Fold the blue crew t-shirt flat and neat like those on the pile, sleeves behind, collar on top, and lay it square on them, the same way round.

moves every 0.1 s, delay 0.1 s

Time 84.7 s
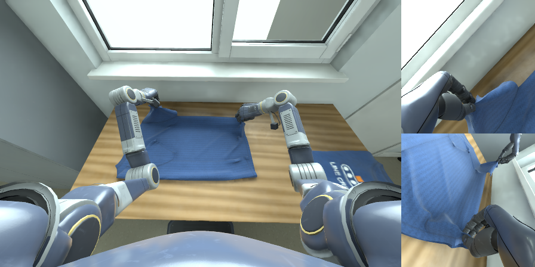C557 R558648366501595531400498509000t516544621i520558625m503557625r488551622l472553609e587616278 L440631378500598520475520405000t515460625i521448626m506450626r487453622l472452609e448625280 E500556

Re496484499 Le500484492
Re496483499 Le501484493
R500499499e496484500 Le501484494
Re497486500 L500499499e500486495
Re498488500 Le500489497
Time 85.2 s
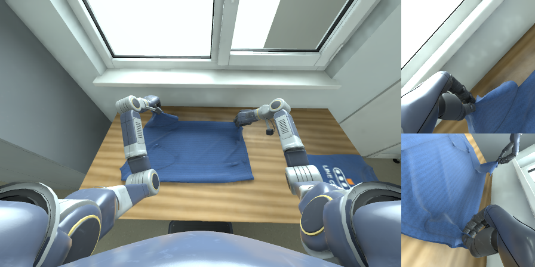C557 R558659367501595531400498509000t516544621i520558625m503557625r488551622l472553609e585618276 L440642378500598520475520405000t515460625i521448626m506450626r487453622l472452609e449627275 E500556

Re498490501 Le500491498
R500498499
Re499494502 L500498499e500495500
hold
hold
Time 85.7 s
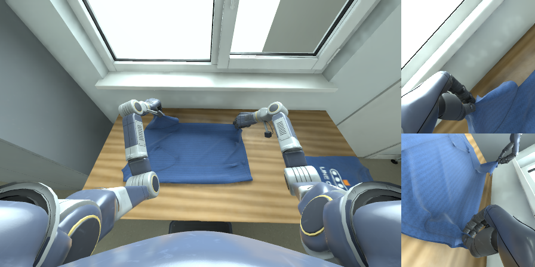C557 R558664367501595531400498509000t516544621i520558625m503557625r488551622l472553609e584618276 L440646378500598521475520405000t515460625i521448626m506450626r487453622l472452609e449627273 E500556

hold
hold
hold
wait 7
R499498497 L499498495501499499500
R499497495501500500500 L499496492
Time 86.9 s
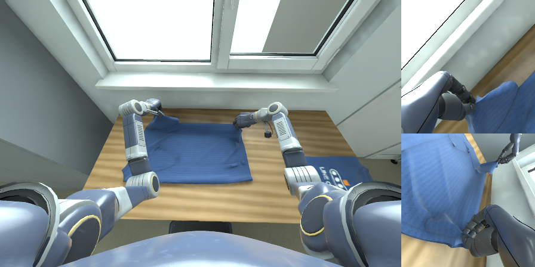C557 R558663366501595531400498509000t516544621i520558625m503557625r488551622l472553609e584618275 L440646377500598521476520405000t515460625i521448626m506450626r487453622l472452609e449628272 E500556

R500497494502500500500 L499495489502499500500
R500497493502500500500 L500495487503498500500
R500497492502500500500 L500495484504497499500
R500497490503500500500 L499494481505496498500
R499497488504500500500 L499495477505496498500
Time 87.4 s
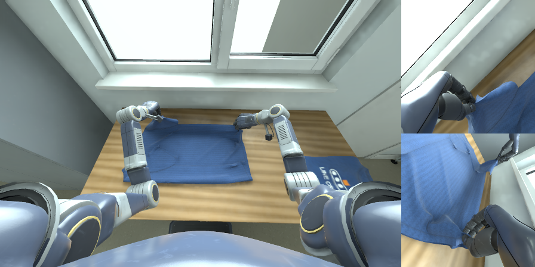C557 R558662363501594535400497509000t516544621i520558625m503557625r488551622l472553609e584621270 L440643370500596527481527406000t515460625i521448626m506450626r487453622l472452609e449631263 E500556

R499497486504499500500 L499496472506495498500
R499497484505499500500 L499497468508494498500
R499498483506500500500 L499500464509494498500
R499500481506500500500 L498505460510494497500
R499502479507500500500 L498510458511494497500
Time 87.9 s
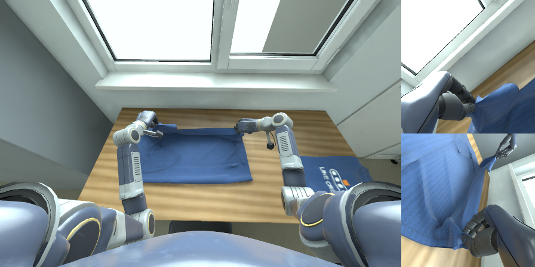C556 R557661356500590543400496508000t516544621i520558625m503557625r488551622l472553609e581626261 L440642355500592540491540409000t515460625i521448626m506450626r487453622l472452609e449635244 E500556

R499505479507500500500 L499516457511494497500
R499508479507500500500 L499521458510494496500
R499509481507500500500 L499523462510494496500
R499510483506500500500 L499524466509495497500
R499511485505500500500 L499526471508496497500
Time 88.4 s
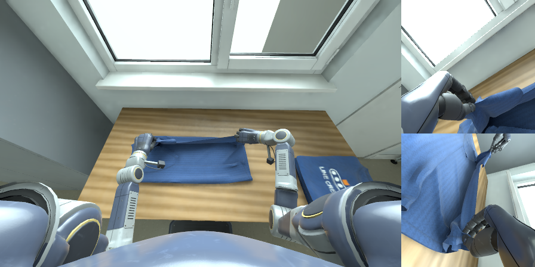C556 R557665346500583555400495508000t516545621i520558625m503557625r488551622l472553609e569633247 L439652334501582557505557418000t515460625i521448626m506450626r487453622l472452609e445627208 E500556

R499511487505500500500 L499526474507497497500
R500510489504500499500 L498525477506497498500
R500510490503500499500 L498523481505497499500
R500509492502500500500 L500520485504498499500
R500508494502500500500 L500517488503499499500
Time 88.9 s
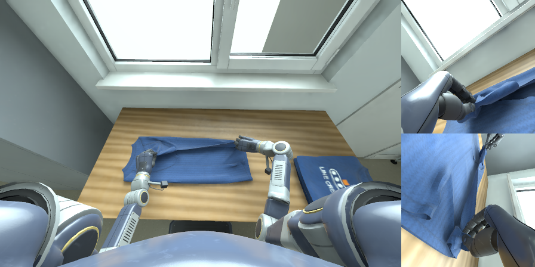C556 R557671340500578562400495507000t516545621i520558625m503557625r488551622l472553609e556635239 L439667321500574567512567426000t515460625i521448626m506450626r487453622l472452609e435618196 E500556

R500506495 L500514491502499499500
R500505496501500500500 L500511493501499499500
R500504496 L500508495501500499500
R500503497501500500500 L500507496501500500500
L500504497
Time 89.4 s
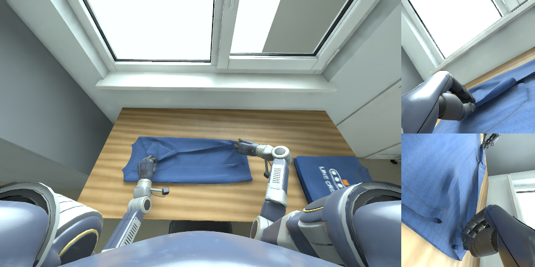C556 R557674338500577564400495507000t516545621i520558625m503557625r488551622l472553609e552635238 L439673317500572569514568428000t515460625i521448626m506450626r487453622l472452609e433618196 E500556

hold
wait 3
R500500500
hold
hold
hold
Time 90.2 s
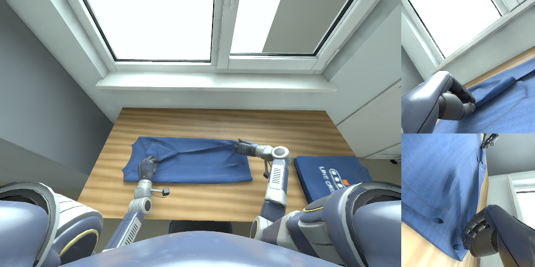C556 R557674338500577564400495507000t516545621i520558625m503557625r488551622l472553609e552635238 L439673317500572569514568428000t515460625i521448626m506450626r487453622l472452609e433618196 E500556

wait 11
Rt503523488i500481493m501491496r500501500l500501500 Lt505465482i498522490m499510495r500499500l500498500
R501499500t501508496i501492497m501499498r499508500l499507501 L500499500t503483491i499506497m498499497r500492500l499492501
R501499500499500500500t500488502i501506500m501509500r500516500l499511501 L500498500t501506498i500490499m498488500r500482501l499480501
R501499500t499480503i501512500m501513500r500513500l501515500 L500498500499500500500t501517500i500483499m499484500r499478501l500480500
R502499501498500500500t499477503i501513500m500512500r501509499l501511499 L500498500498500500500t501520501i500482500m500485500r501487500l501487499
R502499501497500500500t499487501i501507500m500506500r500506500l501508499 L500497500497500500500t500513501i500489500m500490500r501493499l501493499
R502499501t500496500i500502500m500501500r500504500 L500497501t500504500i500498500
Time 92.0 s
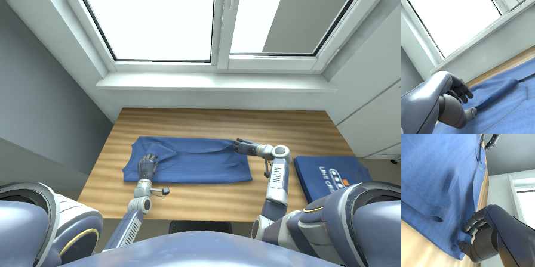C556 R557674339501578562400495507030t515524624i521570625m504570625r488567621l473570609e555635239 L439673318500574567514567427029t515475624i521430626m504433625r487431622l472430610e434618195 E500556

R502499501498500500500 L500497501498500500500
R501499501498500500500 L500497500498500500500
R501499501498500500500 L500497500498500500500
Rt500503500i500499500r500495500l500495500
Rt500508499i500496499m500499500 L500499500
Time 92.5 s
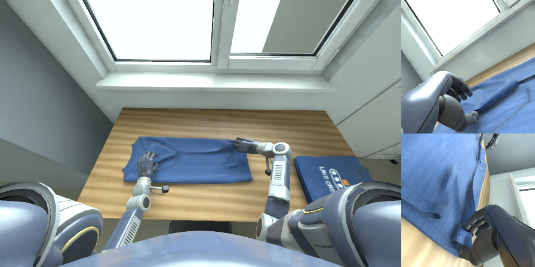C556 R558674340500581559400495507032t515523624i521570625m504570625r488570622l473572609e558635240 L439671318500576564514564424032t515477624i521430626m504430625r488429622l472427609e436618195 E500556

Rt501512498i500494499m500498500
Rt501509498m500497499r500498500l500498500
Rt500503500i500498500m500498500r500498500l500498500
Rt499498501r500497500l500497500
Rt499496501 L500499499
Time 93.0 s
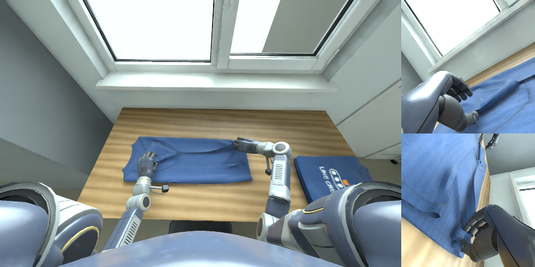C556 R558674340500581559400495507017t516534622i521565624m504567624r488565622l472567609e558635240 L439671318500577564514564424032t515477624i521430626m504430625r488429622l472427609e436618195 E500556

Rm500499500r500498500l500498500
R500499500t500497501i500501501 L500499499499500499500
R500498500499500500500 L501499500498500499500
R500497500498500500500 L501498502497499500500
R500495501498500500500r500499500l500499500 L502498503495499500500
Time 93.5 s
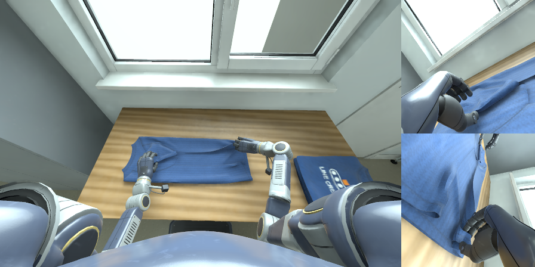C556 R558674340501581558400495507022t515529624i521566625m504567625r488562622l472564609e559635241 L439671319501578563514562423032t515477624i521430626m504430625r488429622l472427609e438618195 E500556

R500494502497500500500i500499500m500499500 L502498504493499499500
R500493503496500500500t500496501i500502500m500502501r500507500l500507500 L503497505491499499500
R500493504495500500500t500495501i500504500m500504501r500509500l500509500 L505497506489499499500
R500493506494500500500t500495500 L505496508487499499500
R500494508494500501500m500502500 L504497509485498499500e542510526
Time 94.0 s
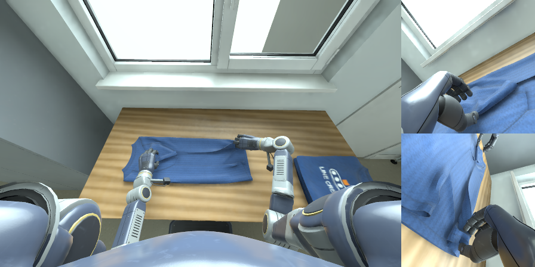C556 R558671341501585552400496508027t515526625i521568626m504568626r488567622l472569609e564634244 L441671321501586551517550415032t515477624i521430626m504430625r488429622l472427609e452621198 E500556

R499496509493500501500e523493515 L503498510483498499500e526511529
R499498511492500500500 L503499509482498499500e508514530
R499500513492500500500 L502499508481498499500e495515530
R497501512493500500500 L501501507482498500500e487515531
R498501510494500500500 L501503506483498500500
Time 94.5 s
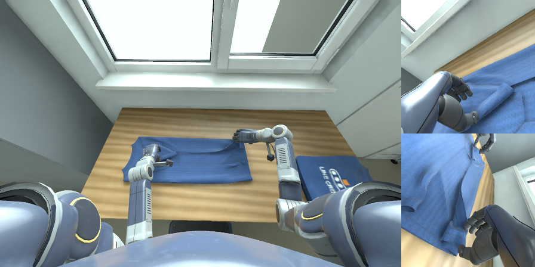C556 R558670348500592538400497508032t515523624i521570626m504570626r488570622l472572609e577629255 L443670326501599517521516404032t515477624i521430626m504430625r488429622l472427609e461630217 E500556

R499502507494500500500 L502505504485498500500
R499504505495500500500 L502505503487499500500
R499505503496500500500 L502505503490500500500
R500505501497500500500 L501504502492500500500
R500504500498500500500 L500502501494499500500
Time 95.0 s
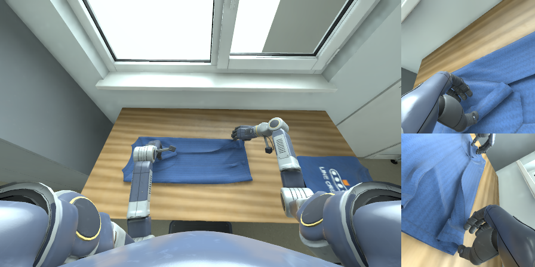C556 R557672351500596529400498509032t515523624i521570626m504570626r488570622l472572609e580626261 L444673327500600494523494403032t515477624i521430626m504430625r488429622l472427609e453633228 E500556

R499503500498500500500 L500501500496499500500
R499502499 L500501499497500500500
R500501497 L500501498
R500500496 L500500495
R500499495 L500499493
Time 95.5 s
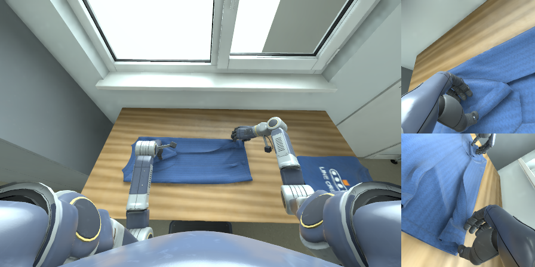C556 R557674350500597526400498509032t515523624i521570626m504570626r488570622l472572609e581626263 L444674327500599486524486404032t515477624i521430626m504430625r488429622l472427609e449634232 E500556

R500500493 L500500493
R499501492 L500500491499500500500
R499500491 L500500488
R500500489 L500500486
R500501487 L500500484
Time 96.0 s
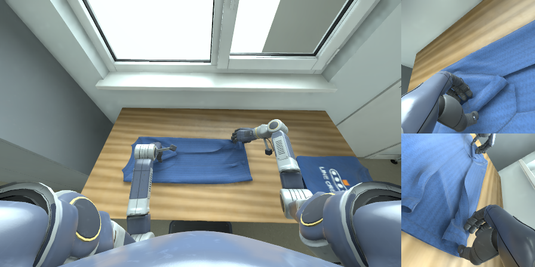C556 R557675346500597526400498509032t515523624i521570626m504570626r488570622l472572609e579628258 L444674322500599485524485404032t515477624i521430626m504430625r488429622l472427609e453633227 E500556

R500501485 L500500482
R500500483 L500500479499500500500
R500500481 L500500477
R500500480 L500501476
R501500480 L500501474
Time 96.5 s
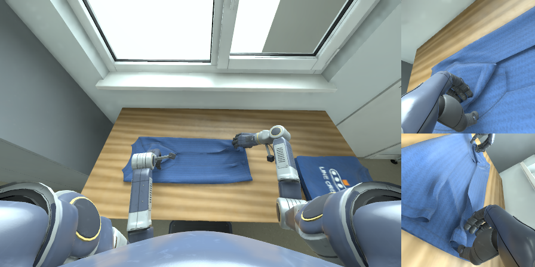C556 R557675339500596526400498509032t515523624i521570626m504570626r488570622l472572609e575631252 L444674312500599484524485404032t515477624i521430626m504430625r488429622l472427609e459630219 E500556

R500500480 L499500474
R500499483 L499500477e508489479
R500497487499500500500 L500499480e500490480
R499494491498500500500 L499497483501501500500e497491483
R498490493497500500500 L498494486501502499500
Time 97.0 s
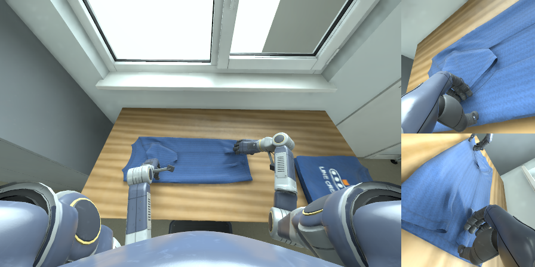C556 R558674329500597526400498509032t515523624i521570626m504570626r488570622l472572609e567633245 L444674299500599485524485404032t515477624i521430626m504430625r488429622l472427609e464623204 E500556

R497488494496500500500 L498490489501503499500
R497487495497500500500 L498488491502504500500
R497488496497500500500 L498488493502504500500
R498489497 L498489494502504499500
R498491499498500500500 L498490495501503499500
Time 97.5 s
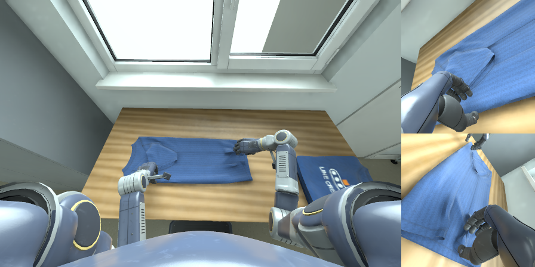C556 R556669327500598520400498509032t515523624i521570626m504570626r488570622l472572609e568633245 L443669294500599488518488402032t515477624i521430626m504430625r488429622l472427609e465620200 E500556

R499493499 L498492497501502500500
R499495499499500500500 L499495498501502500500
R499496499499500500500 L500497498
L499498498
hold
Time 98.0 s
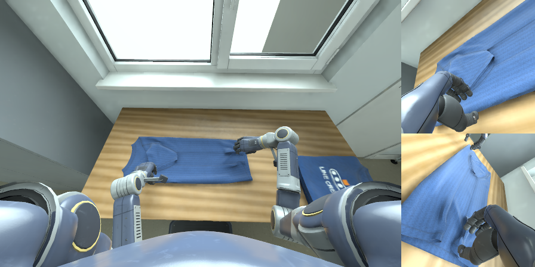C556 R556665326500598517400498509032t515523624i521570626m504570626r488570622l472572609e570632247 L443665293500599489514489401032t515477624i521430626m504430625r488429622l472427609e465619198 E500556

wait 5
L499500500
hold
hold
hold
R500499497t500497500i500504500m500503500r500504500l500504500 L502499500501501500500t500503500i500496500m500497500r500497500l500497500
R500498494499500500500 L505498502501503500500
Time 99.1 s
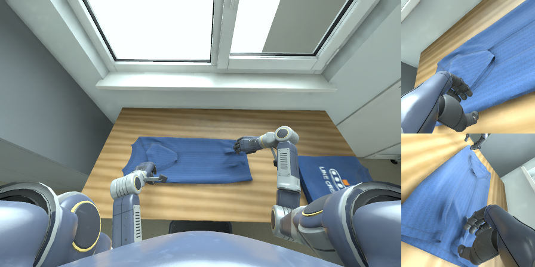C556 R556665326500598517400498509032t515523624i521570626m504570626r488570622l472572609e570632247 L443665293500599489514489402032t515477624i521430626m504430625r488429622l472427609e464619199 E500556

R500496491498500500500m500503500 L507497503501504499500
R500496488498499499500 L508496504501504499500
R501496484497499499500 L509496505501504500500
R501496481496499500500 L510496506501504500500
R500497478495498500500 L512495507502506499500
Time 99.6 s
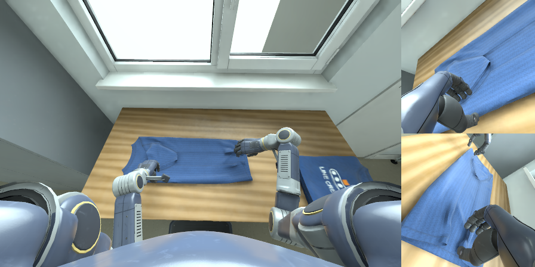C556 R556664321501599514400499508038t515521624i521574626m504574626r488574622l472576609e568633245 L447664296500600491507491401038t515479624i521426626m504427625r488426622l472425609e463620199 E500556

R500499475495498500500 L515494508502507499500
R499500474495499500500 L518494510502508500500
R499502475496499500500 L520494511502509500500
R499505478496499501500 L522493513503510499500
R499508481496499501500 L526492515503511499500
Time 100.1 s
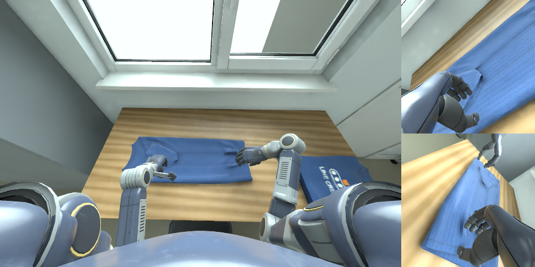C556 R556664306500600505400499505038t515521624i521574626m504574626r488574622l472576609e557635239 L457660302499600495491495401038t515480624i521426626m504427625r488426622l472425609e457624205 E500556

R499508485497499501500 L529492516502512499500
R499506488 L531493517502513499500
R499505491499499500500 L534494518502514499500
R499503494499500500500 L536495519502515499500
R499501497499500500500 L538497521502516499500
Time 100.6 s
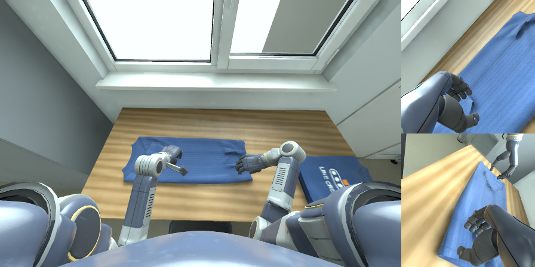C556 R556668300498600501400498504038t515521624i521574626m504574626r488574622l472576609e551635237 L475657312500600499466499406038t515480624i521426626m504427625r488426622l472425609e449632220 E500556

R500500499 L541499521501516499500
L543499522500516500500
L543500522500516500500
L543500522501516499500
L544501522501516499500
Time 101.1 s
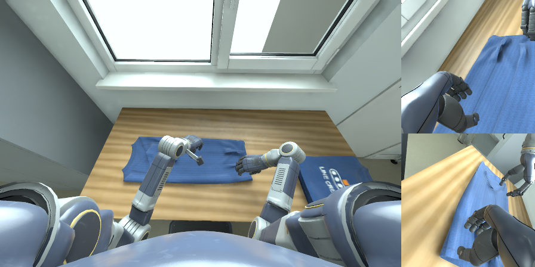C556 R556668299498600500400498504038t515521624i521574626m504574626r488574622l472576609e551635237 L496656324499600499441499419038t515480624i521426626m504427625r488426622l472425609e444635242 E500556

L544501521500516499500
L543501519500515499500
L541502517501514499500
L540503515501513499500
L537502513500511499500
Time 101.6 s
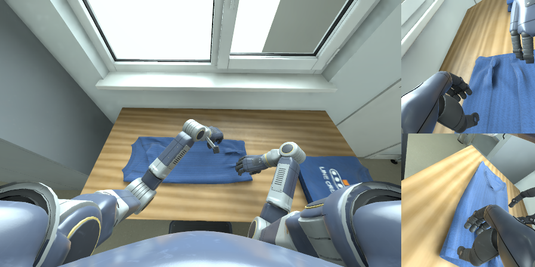C556 R556668299498600500400498504038t515521624i521574626m504574626r488574622l472576609e550635237 L520658335499600500420499440038t515480624i521426626m504427625r488426622l472425609e446629269 E500556

L534503510500510499500e513483529
L531505508501509498500
L528507507501508498500
L525508505501507499500
L523509504501506499500
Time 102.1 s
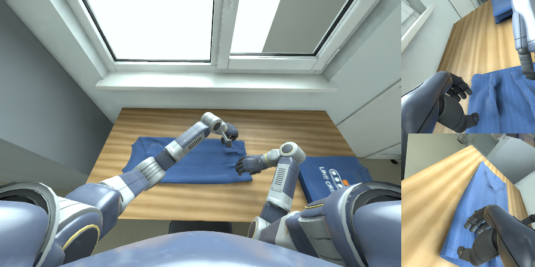C556 R556668299498600500400498504038t515521624i521574626m504574626r488574622l472576609e550635237 L540661342500600500409500458038t515480624i521426626m504427625r488426622l472425609e456619286 E500556

L520509503501505498500
L516508503501504498500
L513507502501503499500
L512506501500503499500
L510504501500503499500
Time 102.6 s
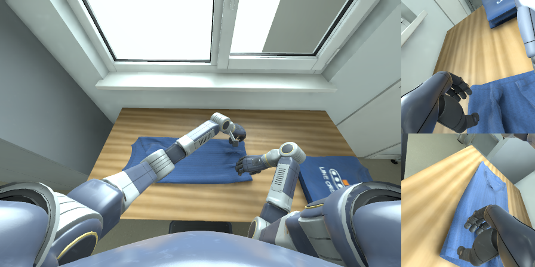C556 R556668299498600500400498504038t515521624i521574626m504574626r488574622l472576609e550635237 L549665344502600501406502465038t515480624i521426626m504427625r488426622l472424609e462615289 E500556

L508503501
L507503500501502500500
L505503500
hold
L500500499
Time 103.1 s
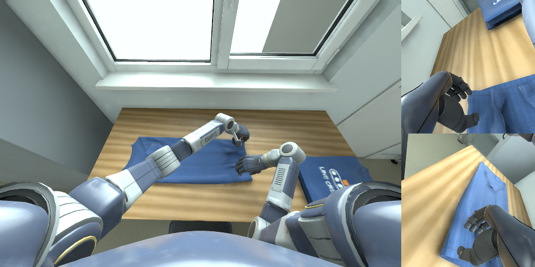C556 R556668299498600500400498504038t515521624i521574626m504574626r488574622l472576609e550635237 L555668344502600501405502469038t515480624i521426626m504427625r488426622l472424609e467612291 E500556

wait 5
R498499499
hold
hold
hold
R499502498 L499501499
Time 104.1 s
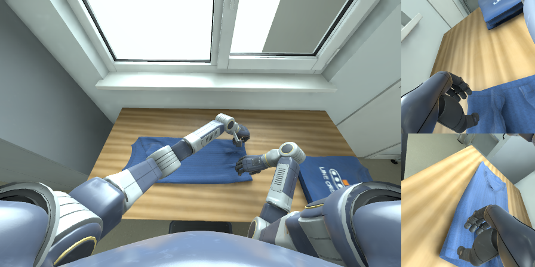C556 R555668299498600500400498504038t515521624i521574626m504574626r488574622l472576609e550635237 L555668344502600501405502469038t515480624i521426626m504427625r488426622l472425609e467612291 E500556

R499505498 L498504500
R499509498 L498509500
R500512497 L498512501
R500513496 L498513501
R499513497 L497513501
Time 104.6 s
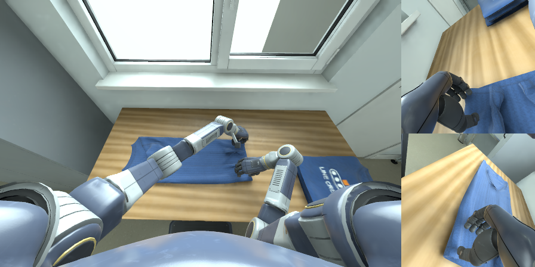C556 R556674298498600500400498504038t515521624i521574626m504574626r488574622l472576609e547635236 L554674345502600501405502469038t515480624i521426626m504427625r488426622l472424609e469612290 E500556

R499510498 L497510500
R499506498 L498505500
hold
R499500499
hold
Lm500499500
L499500499
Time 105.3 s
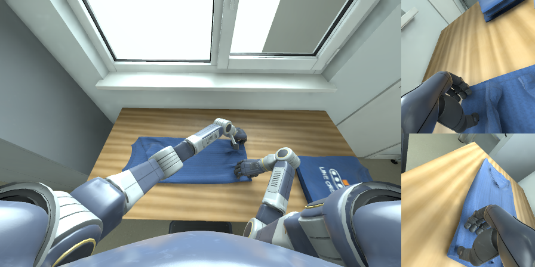C556 R555677298498600500400498504038t515520624i521574626m504574626r488574622l472576609e546635236 L554677346502600501405502469038t515480624i521426626m504427625r488426622l472425609e470612290 E500556

Rt500499500
R499500499
R499501499 L499500499m501500500
L499502499
R499501499 L499502499
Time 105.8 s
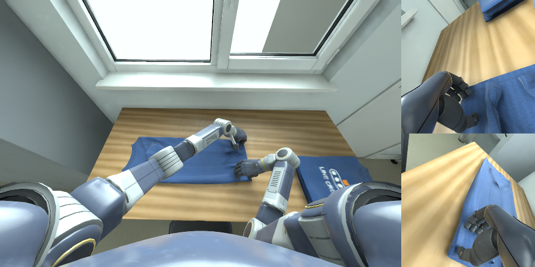C556 R555677298498600500400498504039t515520624i521573626m504574626r488574622l472576609e546634236 L554677346502600501405502469039t515480624i521426626m505426625r488426622l472425609e470612290 E500556

L499502499
L499503499
Ri501500500 Lt499500500m499500500
R500501499t501500500
L499503499
hold
R499501499 Lm500500501
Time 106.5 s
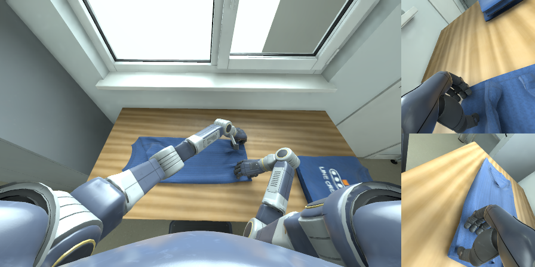C556 R556677298498600500400498504039t515520624i521573625m504574625r488574622l472576609e546635236 L554678346502600501405502469039t515481624i521427625m504427626r488426622l472425609e471611290 E500556

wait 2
Ri499500500
Rt501501501
hold
Rm499500499 Lt499499501
Rt501505500i500497500m499496500r500496500l500496500 L498503498t499496501i500503500m500504500r500503500l500503500
Rt500507499i500495500m500495500r500495500l500494500 L497503498t500495500i500505500m500506500r500505500l500505500
R498501499t500507499r500495500 L496503498t500493499i500505500m500506499r500505500l500505500
R497501500t500506500i500495500m501495500r500495500l500495500 L496503498t500492499i500505500m500506499r500505500l501505500
R496501500i500495500m500495500r500495500l500495500 L496503498t500494500i500506500m500506500r500505500l501505500
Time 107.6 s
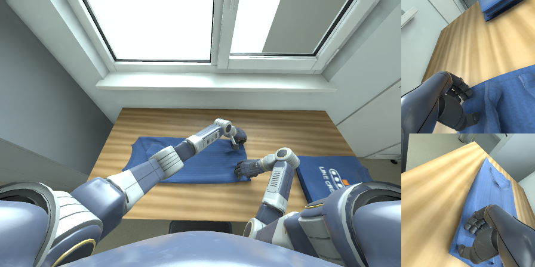C556 R555677298498600500400498504029t515525624i521569625m504569625r488569622l472570609e546634236 L554678346502600501405502469030t515477625i521431626m504432625r488431622l472430609e470612290 E500556

R497501499t500505500i500495500m500495500r500495500l500495500 L496503498i500506500r500505500l500505500
R497501499t500506500i500494500m500495500r500495500l501495500 L496503498t500495500i500506500m500505500r500505500l500505500
R497501499t500507499i501494500m500495500r500495500l501495500 L495503498t500494500i500506500m500506500r500505500l500505500
R496502499t500507500i500494500m500495500r500495500l500495500 L495504498t500494500i500507500m500506500r500505500l500505500
R496502499t501507500i500493500m500495500r500495500l500496500 L496504498t500494500i500507500m500506500r500505500l500505500
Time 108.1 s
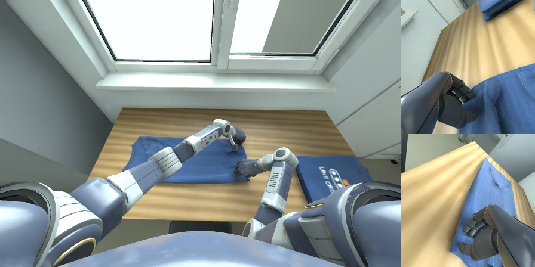C556 R554677298498600500400498504016t514531625i521562626m504561625r488561622l473562609e545634236 L552678346502600501405503469016t515470625i521439626m504440626r488439622l472438609e468613290 E500556

R497501500t501507500i500493500m500495500r500494500l500496500 L496504498t500493499i500508499m500506499r500505500l500505500
R497502500t501508499i500492499m500494500r500494500l500495500 L495504498t500492499i500508499m500507499r500505500l500505500
R497502500t500509499i500491499m500494500r500494500l500495500 L495504498t499492499i500508499m500506499r500505500l500506500
Rt500504499i500492499m500494500r500494500l500495500 Lt499498499i500507498m500506499r500505500l500506500
R498502499i500493498m500493499r500494500l500495500 Lt500492498m500504499r500507500l500506500
